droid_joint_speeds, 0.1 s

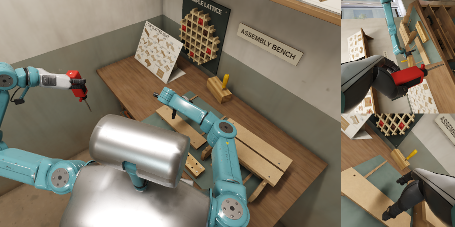R joints 87 -1 -79 70 40 -104 97, 582 -9 150, 0 0 -100, 81 -58 0, 91, tips 15 -7 125, 23 97 127, 6 101 126. L joints 125 95 -66 115 123 -76 -71, 379 377 452, 79 6 -61, -7 100 0, 36, tips 15 -21 124, 24 -72 126, 6 -71 125. Torso joints 314. Base. Camera -102 -122 959, 62 16 -77, 24 -97 0

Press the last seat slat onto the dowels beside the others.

[-0.10, 0.00, -0.05, -0.01, -0.07, 0.08, 0.04, 0.05, 0.000, 0.000, 0.000, 0.000, 0.000, 0.000, 0.000, 0.000, 0.000, 0.00, 0.00, 0.00, 0.00, 0.00, 0.00, 0.00, 0.79, 0.000, 0.000, 0.000, 0.000, 0.000, 0.000, 0.000, 0.000, 0.000, 0.000, 0.000, 0.000, 0.00]
